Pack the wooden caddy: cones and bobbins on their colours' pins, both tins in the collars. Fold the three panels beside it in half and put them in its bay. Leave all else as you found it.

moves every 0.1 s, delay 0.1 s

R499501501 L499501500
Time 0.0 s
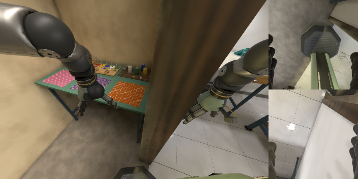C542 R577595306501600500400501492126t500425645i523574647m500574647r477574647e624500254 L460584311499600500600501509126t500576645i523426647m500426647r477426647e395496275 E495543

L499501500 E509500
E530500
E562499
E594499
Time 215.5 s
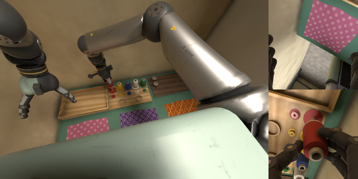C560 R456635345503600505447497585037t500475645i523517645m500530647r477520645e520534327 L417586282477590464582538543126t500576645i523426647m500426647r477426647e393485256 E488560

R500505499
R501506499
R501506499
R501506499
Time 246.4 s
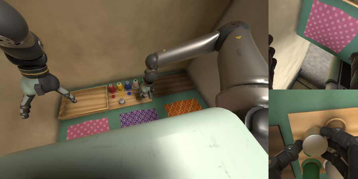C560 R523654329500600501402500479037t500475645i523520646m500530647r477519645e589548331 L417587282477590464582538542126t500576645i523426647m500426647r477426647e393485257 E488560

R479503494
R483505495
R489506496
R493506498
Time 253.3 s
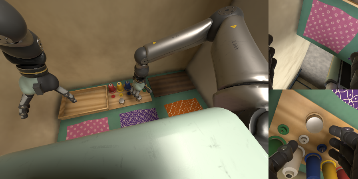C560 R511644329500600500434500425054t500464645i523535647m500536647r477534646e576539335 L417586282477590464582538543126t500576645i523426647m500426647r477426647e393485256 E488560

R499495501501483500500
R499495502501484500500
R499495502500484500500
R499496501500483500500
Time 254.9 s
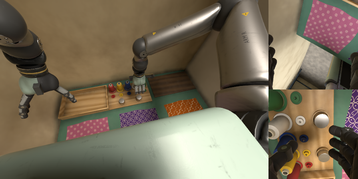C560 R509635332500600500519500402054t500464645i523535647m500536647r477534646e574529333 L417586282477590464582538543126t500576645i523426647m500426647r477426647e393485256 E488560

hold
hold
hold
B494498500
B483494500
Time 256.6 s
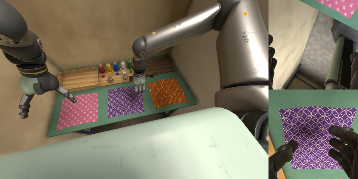C560 R508635333500600500521500402054t500464645i523535647m500536647r477534646e572529336 L417586282477591464582538543126t500576645i523426647m500426647r477426647e392485259 E488560

hold
hold
hold
hold
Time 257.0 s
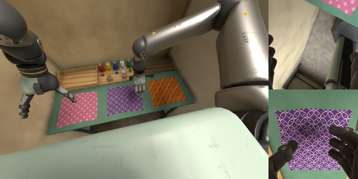C560 R509635332500600500521500402054t500464645i523535647m500536647r477534646e574529333 L417586282477590464582538542126t500576645i523426647m500426647r477426647e393485256 E488560

hold
hold
hold
hold
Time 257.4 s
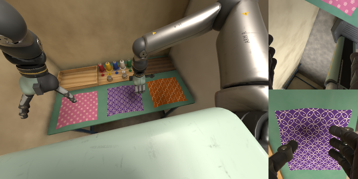C560 R509635332500600500521500402054t500464645i523535647m500536647r477534646e573529334 L417586282477590464582538543126t500576645i523426647m500426647r477426647e393485256 E488560

hold
hold
E505499
E521493
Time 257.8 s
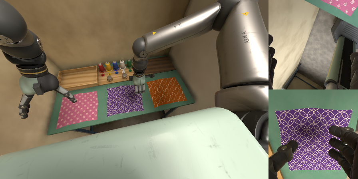C560 R509635332500600500521500402054t500464645i523535647m500536647r477534646e574529333 L417586282477590464582538542126t500576645i523426647m500426647r477426647e393485256 E488560

E541487
E550483
E539487
hold
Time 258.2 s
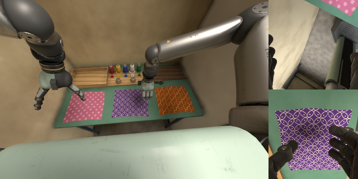C557 R524636329500600500505500400054t500464645i523535647m500536647r477534646e588530320 L426587294472590468588538529126t500576645i523426647m500426647r477426647e398486272 E497557

hold
hold
hold
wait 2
R500501499t500501500i500499500m500498500r500499501 L503504501501498500500t500498500i500501500m500501500r500501500
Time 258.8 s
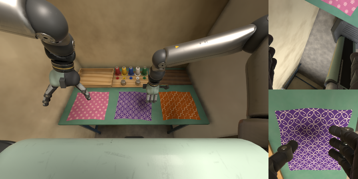C556 R529637327500600500500500400054t500464645i523535647m500536647r477534646e593530315 L429587297470590469589538525126t500576645i523426647m500426647r477426647e400486277 E500556

R500502499t500503499m500498499r500499500 L506509503502495500500t500495500i500505500m500505500r500505500
R500503499t500507499i500496500m500496499r500497500 L509514506503492500500t500492500i500508500m500508500r500508500
R500504499t500501500i500499500m500499500r500499500 L512517508504490499500t500490500i500510500m500510500r500510500
R500505499500501500500 L515521509505488499500t500490500i500510500m500510500r500510500
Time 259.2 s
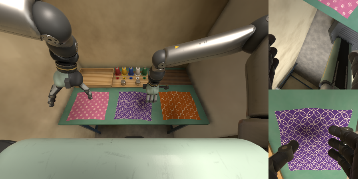C556 R529637327500600500500500400049t500466645i523534647m500533646r477533647e593531315 L432591299472591470587537532122t500571645i523431647m500431647r477431647e400488280 E500556

R500505499 L517524511505486499500t500492500i500510500m500510500r500510500
R500506499 L518525512506485499500t500493500i500511500m500511500r500511500
R499507499499501500500 L519525512506484499500t500494500i500511500m500511500r500511500
R499508499 L518525512506485499500t500494500i500511500m500511500r500511500e497522519
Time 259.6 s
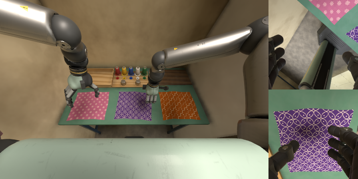C556 R529639327500600500499500400050t500466645i523533647m500533647r477533647e592532316 L439601304479594472579533552099t500560646i523444647m500444647r477444647e400495288 E500556

R499509499 L518525512506485499500t500493500i500511500m500511500r500511500e496524519
R499511499500501500500 L518525512506485499500t500492499i500511500m500511500r500511500
R500511499 L518526512506485499500t500491499i500511500m500511500r500512500e499523517
R500512500499501500500 L518526511506485499500t500490500i500505500m500505500r500505500e497528517
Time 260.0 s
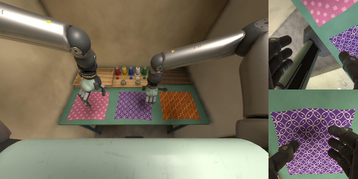C556 R528643327500600498498498400050t500466645i523533647m500534647r477533647e591535317 L447612310487596476565527571078t500553646i523457647m500457647r477457647e401504297 E500556

R499513499499502500500 L519525512506484498500t500490500i500505500m500505500r500505500
R499514499 L518525512506484499500t500490500i500504500m500504500r500504500
R500514499 L518526512507485499500t500490500
R500514499 L519525511506486499500t500497499i500503499m500503499
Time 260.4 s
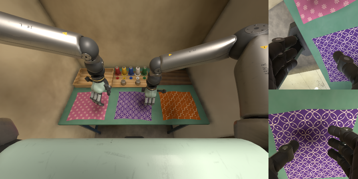C556 R528648327500600497496497400050t500466645i523533647m500533647r477533647e590538318 L455623316493598482546519587061t500543645i523465647m500465647r477465647e402515304 E500556

R500513499 L519525512506485499500t500487497i500509498m500509498r500508498
R500512499 L518525512506484499500t500498500i500501500m500501500r500501500
R500512499 L517524511506485499500t500496500i500501500m500501500r500501500
R500511499 L515521508506485499500t500501501i500496501m500496501r500497501
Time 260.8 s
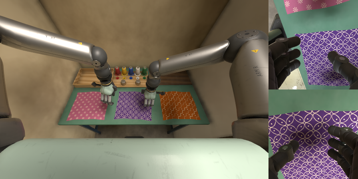C556 R528654327500600497496497400050t500466645i523533647m500533647r477533647e589542318 L463634322497599490525511596045t500533644i523471646m500471646r477470646e406523310 E500556

R500510499 L513519507506486499500e508512508
R500509499 L513523507504490499500r500498500e511512509
R500507499 L514528508502496499500
R500507500 L514531507501499500500
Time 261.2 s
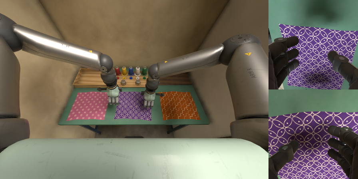C556 R528658327500600497496497400050t500466645i523533647m500533647r477533647e588545319 L470643326500600497506503600050t500534645i523467647m500467647r477468647e411530315 E500556

R500506500 L513532506
R500505499 L510528504
R500504499 L508522502e508520505
L506517501e503519503
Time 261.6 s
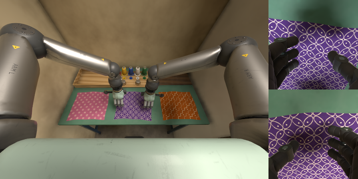C556 R528661327500600497496497400050t500466645i523533647m500533647r477533647e588547319 L475656329500600497505503600050t500535645i523467647m500467647r477467647e418539319 E500556

R500502499 L504511501e499516501
Re498497500 L502505500e499506501
Le499502500
L500500499
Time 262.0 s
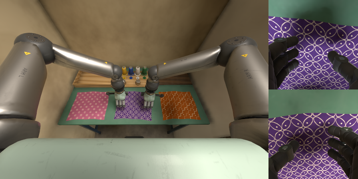C556 R528661327500600497496497400050t500466645i523533647m500533647r477533647e587547319 L477661330500600497505503600050t500535645i523467647m500467647r477467647e419545320 E500556

hold
hold
hold
R500502499 L500502499
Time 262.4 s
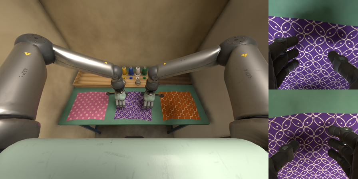C556 R528661327500600498496498400050t500466645i523533647m500533647r477533647e587547319 L477661330500600497505503600050t500535645i523467647m500467647r477467647e419546320 E500556

R500504499 L500504499
R500506499500501500500 L500506499
R500507499 L500507499
R500509499 L500509499
